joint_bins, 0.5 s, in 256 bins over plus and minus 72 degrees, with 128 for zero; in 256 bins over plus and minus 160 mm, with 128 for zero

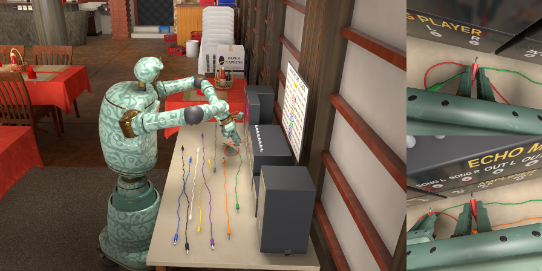R joints 118 13 -109 88 -126 80 -124, 621 -33 160, 50 -1 -87, 0 -100 1, 11. L joints 114 23 -121 95 -132 65 -113, 620 113 68, 50 0 -87, 0 -100 0, 11. Torso joints 249. Base. Camera 512 -1773 1013, -4 90 -43, 100 5 0

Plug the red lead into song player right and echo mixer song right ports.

127 125 129 120 131 127 122 0 127 128 129 122 133 126 121 0 128 128 128 128
